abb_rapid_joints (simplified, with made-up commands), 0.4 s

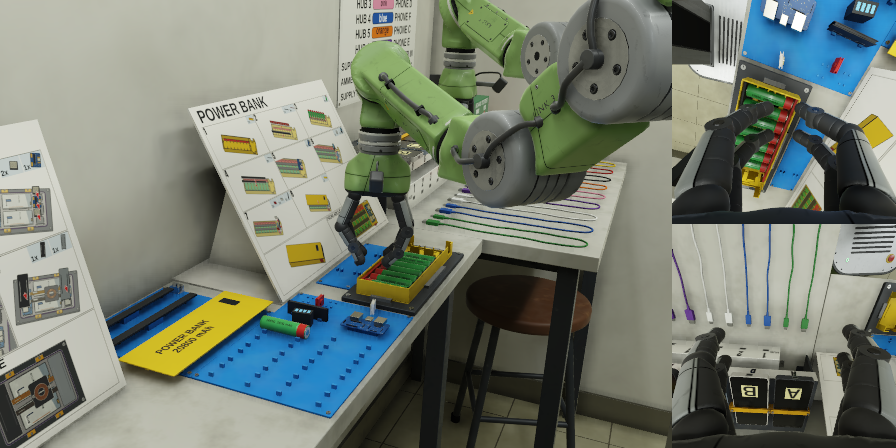R joints 52 -24 85 46 129 136 -13, 328 -514 144, 0 0 -100, 0 100 0, 126, tips 18 -74 147, 18 74 147, -18 74 147, -18 -75 146. L joints -47 -4 43 67 127 137 7, 367 -103 62, -1 4 -100, 98 21 0, 22, tips 19 19 147, 18 -19 147, -18 -19 146, -18 19 147. Torso joints 762. Base. Camera 127 829 420, 29 -90 -31, -95 -32 3
T_ROB_R: MoveAbsJ [52.0,-23.7,85.1,45.6,128.9,136.0,-12.9], v10, fine, tool0;
T_ROB_R: g_MoveTo 126.1;
T_ROB_R: Set_thumb [18.4,-74.1,146.6];
T_ROB_R: Set_index [18.4,73.8,146.7];
T_ROB_R: Set_middle [-18.4,73.8,146.7];
T_ROB_R: Set_ring [-18.4,-74.7,146.2];
T_ROB_L: MoveAbsJ [-47.1,-4.4,42.8,66.9,126.7,137.2,6.6], v10, fine, tool0;
T_ROB_L: g_MoveTo 22.5;
T_ROB_L: Set_thumb [18.5,19.1,146.8];
T_ROB_L: Set_index [18.4,-19.4,146.9];
T_ROB_L: Set_middle [-18.4,-19.4,146.4];
T_ROB_L: Set_ring [-18.4,19.1,146.5];
Set_torso [761.6];
Set_base [0.0,0.0,0.0];

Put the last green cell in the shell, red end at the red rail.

T_ROB_R: MoveAbsJ [52.0,-23.7,85.0,45.6,128.9,135.9,-12.8], v10, fine, tool0;
T_ROB_R: Set_thumb [18.4,-73.8,146.7];
T_ROB_R: Set_index [18.4,73.6,146.7];
T_ROB_R: Set_middle [-18.4,73.6,146.7];
T_ROB_R: Set_ring [-18.4,-74.3,146.3];
T_ROB_L: MoveAbsJ [-33.5,-17.8,52.5,70.1,135.4,130.5,-50.6], v300, fine, tool0;
T_ROB_L: Set_thumb [18.5,18.8,146.8];
T_ROB_L: Set_middle [-18.4,-19.0,146.4];
T_ROB_L: Set_ring [-18.4,18.9,146.8];
Set_base [-0.1,0.0,0.0];
